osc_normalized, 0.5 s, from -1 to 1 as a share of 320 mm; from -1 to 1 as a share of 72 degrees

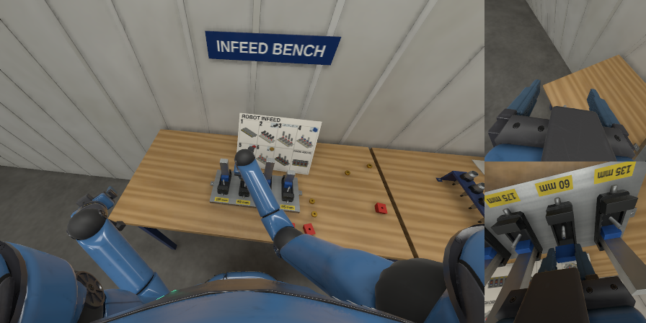R 574 -31 113, 26 -4 -96, 15 99 0, 38. L 393 508 265, 58 55 -60, 71 -70 5, 94. Base. Camera 105 -2 851, 61 -2 -80, -3 -100 0

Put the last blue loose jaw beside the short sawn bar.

[0.011, 0.005, -0.084, -0.001, -0.002, 0.004, 1.00, 0.000, 0.000, 0.000, 0.000, 0.000, 0.000, -1.00, 0.000, 0.000, 0.000]
